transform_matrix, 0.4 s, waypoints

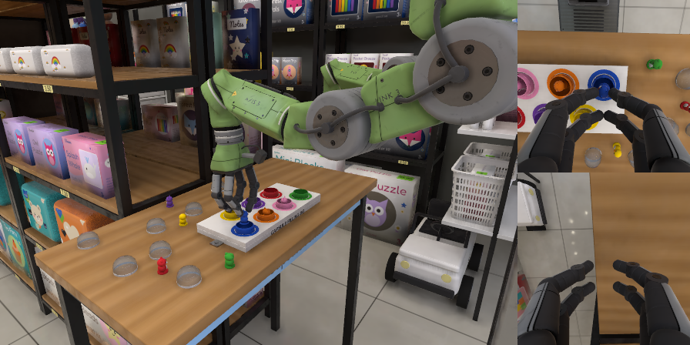R 482 -415 80, 0 0 -100, 0 100 0, 27, tips 18 -22 147, 18 21 147, -18 22 147, -18 -22 147. L 436 123 74, -10 0 -99, 0 100 0, 13, tips 18 14 147, 18 -15 147, -18 -7 144, -18 8 144. Base. Camera -42 649 403, 59 -74 -33, -79 -62 -2
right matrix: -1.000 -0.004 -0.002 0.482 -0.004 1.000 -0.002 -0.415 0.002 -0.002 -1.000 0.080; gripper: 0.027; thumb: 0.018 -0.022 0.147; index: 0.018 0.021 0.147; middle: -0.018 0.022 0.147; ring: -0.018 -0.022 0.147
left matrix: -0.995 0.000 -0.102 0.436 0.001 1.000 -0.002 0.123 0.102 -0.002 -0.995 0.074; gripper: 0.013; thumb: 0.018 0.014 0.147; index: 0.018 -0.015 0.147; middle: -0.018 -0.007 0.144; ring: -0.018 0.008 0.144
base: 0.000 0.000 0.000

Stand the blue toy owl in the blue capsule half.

right thumb: 0.019 -0.022 0.147; index: 0.018 0.022 0.147; middle: -0.018 0.021 0.147
left matrix: -0.995 0.000 -0.101 0.434 0.001 1.000 -0.002 0.123 0.101 -0.002 -0.995 0.061; gripper: 0.000; thumb: 0.018 0.007 0.144; index: 0.018 -0.006 0.144; ring: -0.018 0.007 0.144
